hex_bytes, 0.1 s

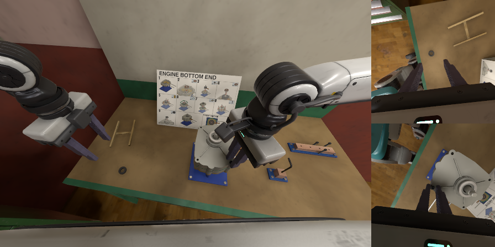R 146 370 154, 1 100 -1, -24 1 97, 16. L -277 354 193, 0 100 0, 15 0 99, 62. Base. Camera 550, 0 77 63, 100 0 0

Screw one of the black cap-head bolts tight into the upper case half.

7FF7FF7F37F2814538DF2800800800800800800847800800800
